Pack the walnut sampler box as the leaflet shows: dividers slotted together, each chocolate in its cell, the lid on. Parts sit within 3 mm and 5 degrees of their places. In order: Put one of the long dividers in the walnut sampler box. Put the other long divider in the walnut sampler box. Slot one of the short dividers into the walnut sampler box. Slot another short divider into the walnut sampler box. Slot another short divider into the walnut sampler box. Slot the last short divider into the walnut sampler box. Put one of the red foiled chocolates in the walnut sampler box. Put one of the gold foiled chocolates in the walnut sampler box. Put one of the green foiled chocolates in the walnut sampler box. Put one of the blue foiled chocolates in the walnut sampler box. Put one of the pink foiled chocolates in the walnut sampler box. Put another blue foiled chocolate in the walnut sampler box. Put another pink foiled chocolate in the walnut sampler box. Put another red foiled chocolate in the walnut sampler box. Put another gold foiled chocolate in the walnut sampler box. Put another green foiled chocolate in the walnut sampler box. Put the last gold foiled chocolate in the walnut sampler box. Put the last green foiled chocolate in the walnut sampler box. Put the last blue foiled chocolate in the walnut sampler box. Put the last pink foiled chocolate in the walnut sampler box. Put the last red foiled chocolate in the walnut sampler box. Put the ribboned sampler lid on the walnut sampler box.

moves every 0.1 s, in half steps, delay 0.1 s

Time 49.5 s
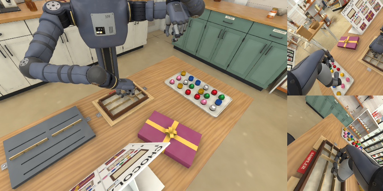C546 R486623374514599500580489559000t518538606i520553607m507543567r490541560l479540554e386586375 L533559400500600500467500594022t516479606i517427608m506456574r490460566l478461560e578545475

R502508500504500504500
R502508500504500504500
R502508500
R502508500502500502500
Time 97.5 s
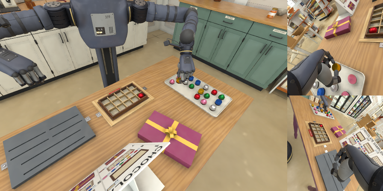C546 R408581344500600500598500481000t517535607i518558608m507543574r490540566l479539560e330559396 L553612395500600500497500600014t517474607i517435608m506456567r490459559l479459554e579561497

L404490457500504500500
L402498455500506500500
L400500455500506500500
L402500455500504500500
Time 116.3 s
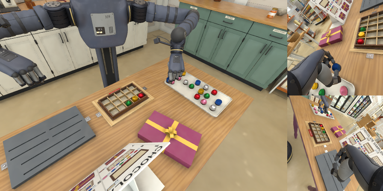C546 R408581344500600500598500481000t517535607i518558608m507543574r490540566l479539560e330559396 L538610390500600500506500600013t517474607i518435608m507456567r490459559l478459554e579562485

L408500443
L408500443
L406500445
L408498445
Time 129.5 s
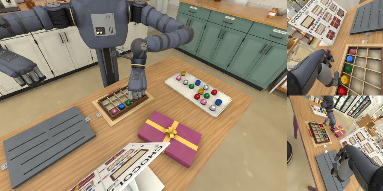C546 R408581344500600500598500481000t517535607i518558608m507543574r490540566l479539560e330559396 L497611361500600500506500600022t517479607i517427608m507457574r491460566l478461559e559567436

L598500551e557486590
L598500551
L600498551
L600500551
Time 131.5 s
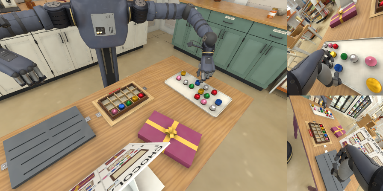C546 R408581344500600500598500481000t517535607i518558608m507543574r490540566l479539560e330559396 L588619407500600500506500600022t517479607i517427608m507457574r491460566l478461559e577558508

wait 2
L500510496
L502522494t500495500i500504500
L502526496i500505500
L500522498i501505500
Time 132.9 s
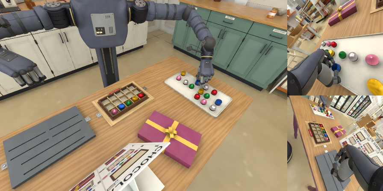C546 R408581344500600500598500481000t517535607i518558608m507543574r490540566l479539560e330559396 L588625406500600500506500600014t517474606i517434607m507457572r491460564l479460558e577559506

L500498500t500498499m500500497l500500498
L500484500t500498499i500504499m500500497r499500497l500499498
L498466500
L492452498m500499498r500499498l500499498
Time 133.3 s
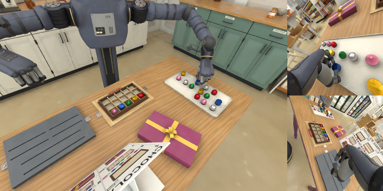C546 R408581344500600500598500481000t517535607i518558608m507543574r490540566l479539560e330559396 L588623406500600500506500600013t517473606i518434608m507457569r490460561l479460555e577559507

L480446494
L454448488
L428456481
L408472475
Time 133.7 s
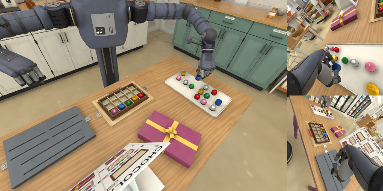C546 R408581344500600500598500481000t517535607i518558608m507543574r490540566l479539560e330559396 L583613405500600500506500600013t517473607i517434608m507456567r490459559l479459553e577558508

L396490475e508502474
L392500473e508504464
L394500473e508506456
L394500473e508508448
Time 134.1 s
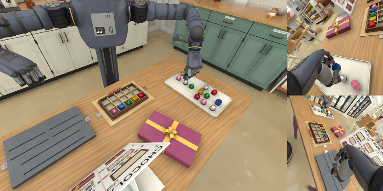C546 R408580344500600500598500481000t517535607i518558608m507543574r490540566l479539560e330559396 L562609400500600500506500600013t517473607i517434608m507456567r491459559l479459553e578558502

L394500473
L394500473
L394500473
L394500473
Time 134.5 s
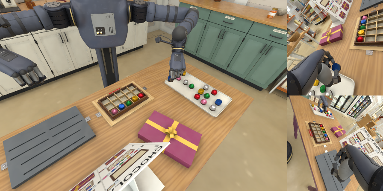C546 R408581344500600500598500481000t517535607i518558608m507543574r490540566l479539560e330559396 L540610394500600500506500600013t517473607i517434608m507456567r491459559l479459553e579561489

L394500473
L394500473
L396502473
L400512475e465514400
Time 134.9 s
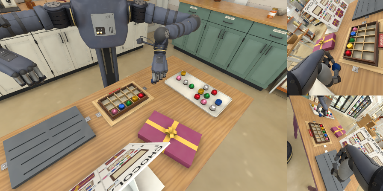C546 R408581344500600500598500481000t517535607i518558608m507543574r490540566l479539560e330559396 L517610388500600500506500600013t517473607i517434608m507456567r491459559l479459553e577565469

L410524479
L436530485
L464532492
L486520496
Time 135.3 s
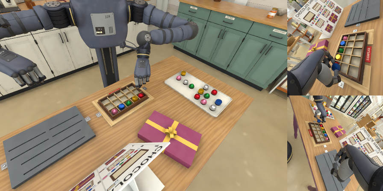C546 R408581344500600500598500481000t517535607i518558608m507543574r490540566l479539560e330559396 L499614383500600500506500600013t518473607i517434608m507456567r491459559l479459553e569569451

L496506500
hold
Lt498498499i501505498r499499500
hold
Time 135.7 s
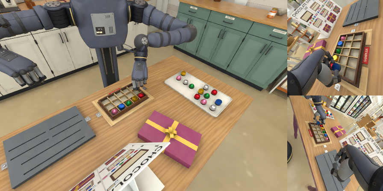C546 R408581344500600500598500481000t517535607i518558608m507543574r490540566l479539560e330559396 L497616383500600500506500600013t518473607i517434608m507456567r491459559l479459553e568570449

hold
L502510502
L502520502
L500526502
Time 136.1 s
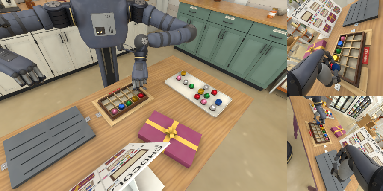C546 R408581344500600500598500481000t517535607i518558608m507543574r490540566l479539560e330559396 L497617383500600500506500600013t516473607i518434608m507456567r490458559l479459553e568571450

L500524500
L500524500
L500518500t500499499i500504499
L500512502i500501500
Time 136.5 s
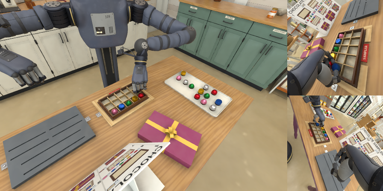C546 R408581344500600500598500481000t517535607i518558608m507543574r490540566l479539560e330559396 L497622383500600500506500600013t516473607i518434608m507456567r490458559l479459553e568574450

Lt500501500i500499500
Lt500502500i500498500
Lt500504501i500496500
Lt500504500i500495500m500501503r500500502l500500502
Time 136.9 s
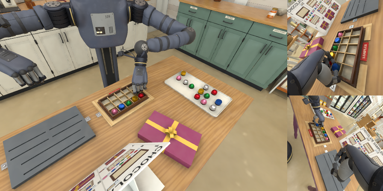C546 R408581344500600500598500481000t517535607i518558608m507543574r490540566l479539560e330559396 L497624383500600500506500600015t516474607i517433608m507456567r490458559l479459553e568575451

Lm500501505r500501504l500501504
Lt501501499m500500505r500501505
Lm500500504r500502503l501502503
Lr500500502l501501503
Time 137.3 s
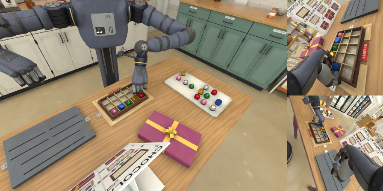C546 R408581344500600500598500481000t517535607i518558608m507543574r490540566l479539560e330559396 L497624383500600500506500600020t516478607i517429608m507457571r490459563l478460557e568575451

Lm500500502r500500502l500500502
hold
hold
L500488500
L500474500t500501500i499499499l501500500
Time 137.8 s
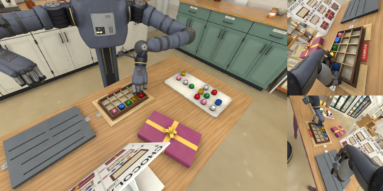C546 R408581344500600500598500481000t517535607i518558608m507543574r490540566l479539560e330559396 L497624383500600500506500600020t517478606i517428608m507456574r490460566l478461559e568575451

L506466502
L514464508
L536458520e524466536
L560458531
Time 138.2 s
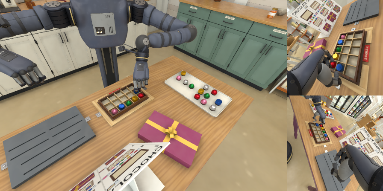C546 R408581344500600500598500481000t517535607i518558608m507543574r490540566l479539560e330559396 L499616384500600500506500600022t517479606i517428607m507456574r490460566l479461559e569571452

L582472545
L594490553
L600498555
L600500553
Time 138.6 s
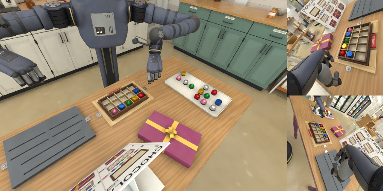C546 R408581344500600500598500481000t517535607i518558608m507543574r490540566l479539560e330559396 L517612394500600500506500600022t517479606i517427607m507456574r490460566l479461559e577565471

L600500553
L600500553
L600500553
L598502553
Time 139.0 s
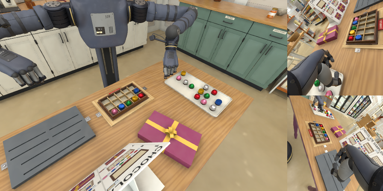C546 R408581344500600500598500481000t517535607i518558608m507543574r490540566l479539560e330559396 L538612405500600500506500600022t517479606i517427607m507456574r490460566l479461559e579560498

L594514551
L586528545
L562536533
L536536520
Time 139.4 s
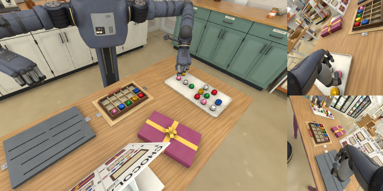C546 R408581344500600500598500481000t517535607i518558608m507543574r490540566l479539560e330559396 L557615416500600500506500600022t517479606i517427607m507456574r490460566l479461559e575555516

L514522508
L504508502
L500500500
hold
hold
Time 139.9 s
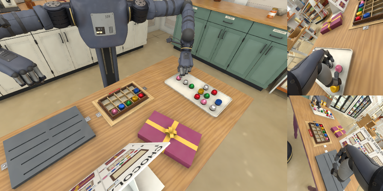C546 R408581344500600500598500481000t517535607i518558608m507543574r490540566l479539560e330559396 L560619417500600500506500600022t517479606i517427607m507456574r490460566l479461559e574554519

hold
L500514498
L502528496t500496500i500504500
L502532496t500495500
L500528498500502500500i500504500
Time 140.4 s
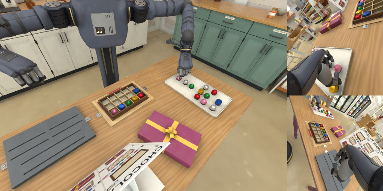C546 R408581344500600500598500481000t517535607i518558608m507543574r490540566l479539560e330559396 L561622417500600500506500600021t517478606i517428607m507456574r490460566l479461559e574554518

L500518500i500504500
L500506500500500500500t500499500i500504500
Lt501498500i501504500
Lt500502500i500501500
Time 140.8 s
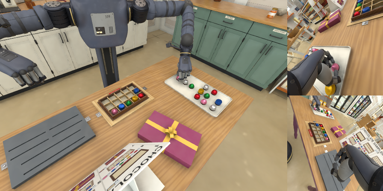C546 R408581344500600500598500481000t517535607i518558608m507543574r490540566l479539560e330559396 L561626417500600500507500600014t517474606i517434608m507456574r490460566l479461559e575555516

Lt500499499i500502499m500500499r500500499l500500499
Lt500498499m500500497r500500497l500500497
Lt500497499i500503499
Lm500500497r500500497
L500498500i501504499m500500497r500500497l500500498
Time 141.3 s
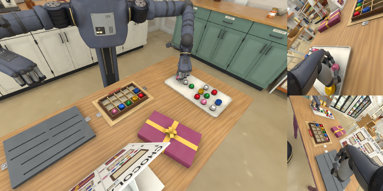C546 R408581344500600500598500481000t517535607i518558608m507543574r490540566l479539560e330559396 L561626417500600500506500600014t517474606i517434608m507456572r490460563l479461557e575555516

L500484500m500500497l500499498
L500466500m500500497r500499498
L492452496
L482444490
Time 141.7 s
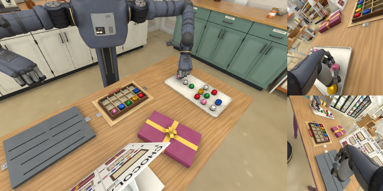C546 R408581344500600500598500481000t517535607i518558608m507543574r490540566l479539560e330559396 L561623417500600500506500600013t517473607i518434608m507456568r490460560l478460555e574554517

L460442476
L438446465
L418466455
L408488447
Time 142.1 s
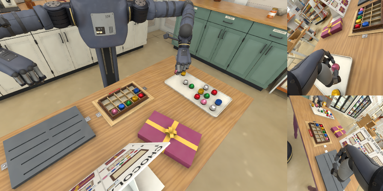C546 R408581344500600500598500481000t517535607i518558608m507543574r490540566l479539560e330559396 L553611412500600500506500600013t517473607i518434608m507456567r490459560l478460555e576555513

L404500445e519522398
L404500447
L404498447
L402500447
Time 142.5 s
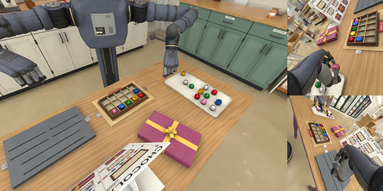C546 R408581344500600500598500481000t517535607i518558608m507543574r490540566l479539560e330559396 L533609401500600500506500600013t517473607i518434608m507456567r490459560l478460555e579560492

L404500447
L404500447e473518378
L404500447e461514378
L406502447e453512384
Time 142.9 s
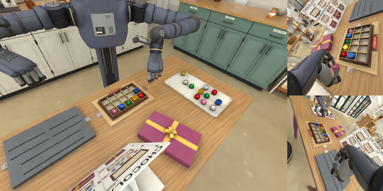C546 R408581344500600500598500481000t517535607i518558608m507543574r490540566l479539560e330559396 L512610390500600501506499600013t517473607i518434608m507456567r490459560l478460555e576565466

L410514451e445516394
L420526455e449520414
L442532469
L466532482
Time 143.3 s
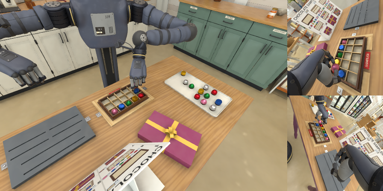C546 R408581344500600500598500481000t517535607i518558608m507543574r490540566l479539560e330559396 L493612379500600501506499600013t517473607i518434608m507456567r490459560l478460555e565568444

L488520494
hold
L500500502
hold
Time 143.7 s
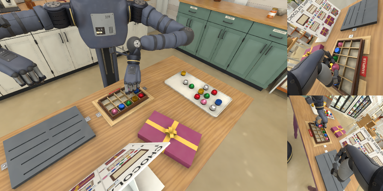C546 R408581344500600500598500481000t517535607i518558608m507543574r490540566l479539560e330559396 L489617376500600500506500600013t517473607i518434608m507456567r490459560l478460555e562571440

hold
hold
hold
L502510500
L502520500
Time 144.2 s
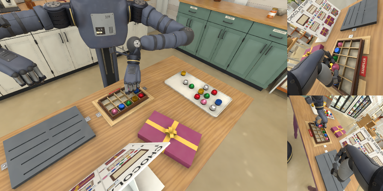C546 R408581344500600500598500481000t517535607i518558608m507543574r490540566l479539560e330559396 L488617376500600500507500600013t517473607i518434608m507456567r490459560l478460555e562571440

L500524502
L500524502
L500522500
L500520500i500503499m500500499r500499499l500500499
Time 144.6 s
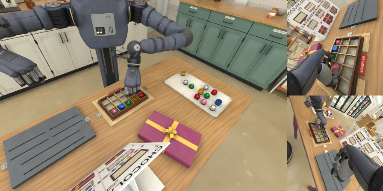C546 R408581344500600500598500481000t517535607i518558608m507543574r490540566l479539560e330559396 L488622377500600500507500600013t517473607i518434608m507456567r490459560l478460555e561574441

L500512500t500499500i500501500m500500499r500500499
Lt500501500i500499500m500500501r500501500l500500501
L500500500t500503500i500498500m500500501r500500501l500500501
Lt500504501i500496500
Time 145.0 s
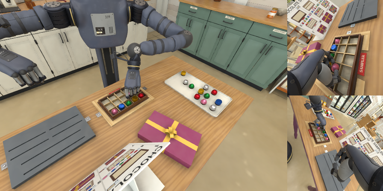C546 R408581344500600500598500481000t517535607i518558608m507543574r490540566l479539560e330559396 L488624377500600500507500600014t517474607i518434608m507456567r490459560l478460554e561576441

Lt499503500i499495500m500500503r500500502l500500501
Lm500500505r500501503l501501503
Lt500501499m500500505r500501504
Lm500500504r500501503l501501503
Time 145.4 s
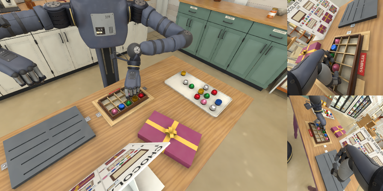C546 R408581344500600500598500481000t517535607i518558608m507543574r490540566l479539560e330559396 L488624377500600500506500600020t516477607i517429608m507456571r490460562l478460557e561576441

Lr500500502
Lr500500502
Ll500500501
hold
L500498500
L500488500
L502476500t500501500i500499499
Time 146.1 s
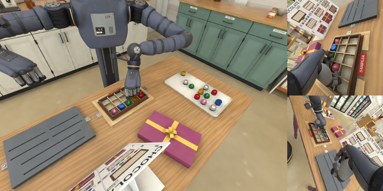C546 R408581344500600500598500481000t517535607i518558608m507543574r490540566l479539560e330559396 L488624377500600500506500600020t517478606i517428608m507456574r490460566l479461559e561576441

L506470500
L514466502i500499500
L534456502e524466522
L556452502
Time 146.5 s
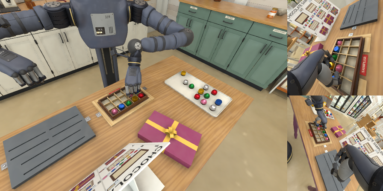C546 R408581344500600500598500481000t517535607i518558608m507543574r490540566l479539560e330559396 L490618377500600500506500600022t517479606i517427607m507456574r490460566l479461560e562573441

L582466501
L600486503
L610498503
L610500503
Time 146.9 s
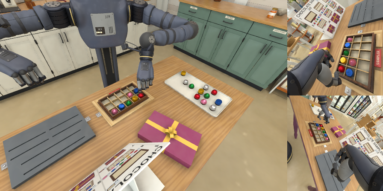C546 R408581344500600500598500481000t517535607i518558608m507543574r490540566l479539560e330559396 L506611377500600500506500600022t517479606i517427608m507456574r490460566l479461560e570567453

L610500503
L610500503e523486570
L610500503e517484560
L610500503e512486554
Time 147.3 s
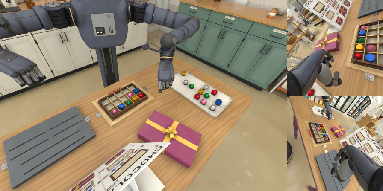C546 R408581344500600500598500481000t517535607i518558608m507543574r490540566l479539560e330559396 L529612378500600500507500600022t517479606i517427608m507456574r490460566l479461560e577565469

L608500503
L610500501
L610502503
L608504503
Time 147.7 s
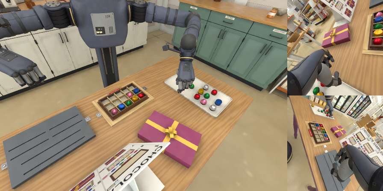C546 R408581344500600500598500481000t517535607i518558608m507543574r490540566l479539560e330559396 L553611378500600500507500600022t517479606i517427608m507456574r490460566l479461560e579562479

L602516503
L590528501
L564536501
L536534500
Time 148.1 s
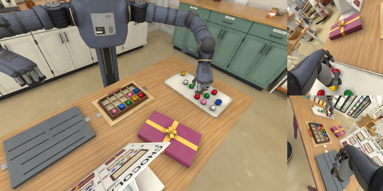C546 R408581344500600500598500481000t517535607i518558608m507543574r490540566l479539560e330559396 L574615379500600500507500600022t517479606i517427608m507456574r490460566l479461560e579563482

L514520500
hold
hold
L500500502
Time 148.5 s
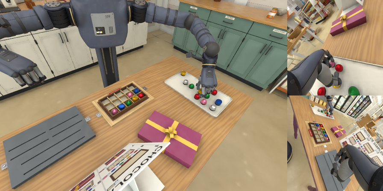C546 R408581344500600500598500481000t517535607i518558608m507543574r490540566l479539560e330559396 L579619379500600500507500600022t517479606i517427608m507456574r490460566l479461560e579565481

hold
hold
hold
L500512496
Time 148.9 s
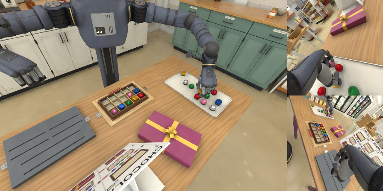C546 R408581344500600500598500481000t517535607i518558608m507543574r490540566l479539560e330559396 L579619379500600500506500600022t517479606i517427608m507456574r490460566l479461560e579565482

L502526494t500496500i500504500
L502530496t500495500i500505500
L502526498i500505500
L500514500i500505500
